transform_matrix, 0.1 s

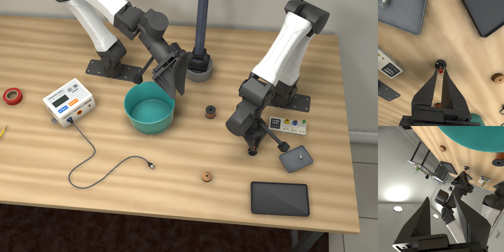R 243 -16 193, 56 74 -38, -74 24 -62, 56. L 283 236 40, -1 -2 -100, 73 -69 1, 15. Camera 926 191 1188, -50 -13 -86, -22 98 -1
right matrix: 0.372 -0.744 0.555 0.243 -0.625 0.241 0.742 -0.016 -0.686 -0.623 -0.375 0.193; gripper: 0.056
left matrix: 0.689 0.725 -0.008 0.283 0.725 -0.689 -0.022 0.236 -0.022 0.009 -1.000 0.040; gripper: 0.015

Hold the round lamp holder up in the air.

right matrix: 0.372 -0.744 0.556 0.243 -0.625 0.242 0.742 -0.016 -0.686 -0.623 -0.375 0.193
left gripper: 0.012
